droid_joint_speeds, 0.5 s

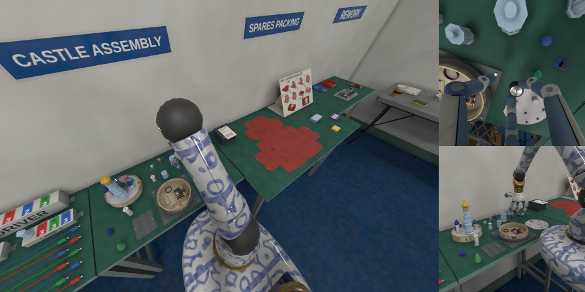R joints -12 31 -17 109 14 41 84, 502 -16 74, 1 1 -100, -15 -99 -1, 40, tips 0 -41 147, 19 11 148, -19 10 148. Torso joints 515. Base. Camera 6 106 739, 56 -39 -73, -57 -82 0

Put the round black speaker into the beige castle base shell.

[-0.81, -0.05, -0.36, 0.14, 0.25, 0.01, 1.80, 0.82, 0.000, 0.000, 0.000, 0.000, 0.000, 0.000, 0.000, 0.000, 0.000, 0.000, 0.000, 0.000, 0.000]
